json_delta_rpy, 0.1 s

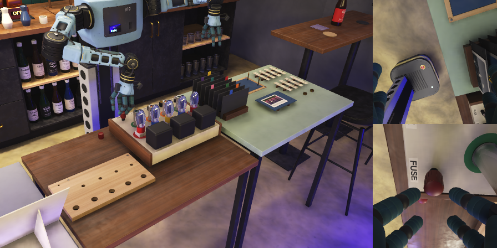R 429 -239 130, 0 -29 -96, 100 0 0, 30, tips 19 -23 131, 19 23 131, -19 22 131, -19 -22 131. L 372 400 305, 0 0 -100, 93 -37 0, 112, tips 19 66 131, 19 -66 131, -19 -66 131, -19 66 131. Base. Camera 1570 -1032 952, -57 62 -54, 70 71 7

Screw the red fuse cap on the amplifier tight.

{"right": {"position": {"x": 3.0, "y": 1.6, "z": 0.0}, "rotation": {"roll": 0.1, "pitch": 0.0, "yaw": 12.0}}}
